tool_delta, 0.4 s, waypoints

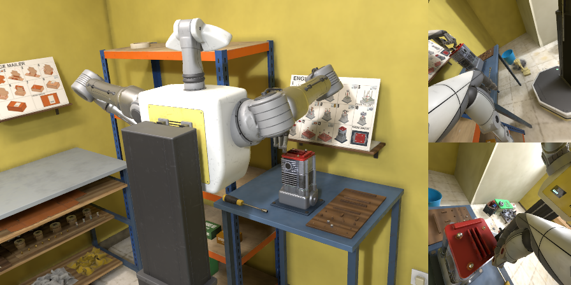R 241 576 1570, 0 100 0, -17 0 -99, 0, tips 18 41 123, 19 59 122, 7 49 67, -12 47 60. L -193 701 1605, 0 100 0, -93 0 36, 74, tips 9 10 133, 16 -112 134, 6 -47 81, -11 -43 72. Base. Camera 817, -2 31 95, 100 8 0

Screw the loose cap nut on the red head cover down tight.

R504498503500500566500t503522488i504483489m500500500r500499500 L500499500500500500499t500500500i500500500m500500500r500500500 B500500500
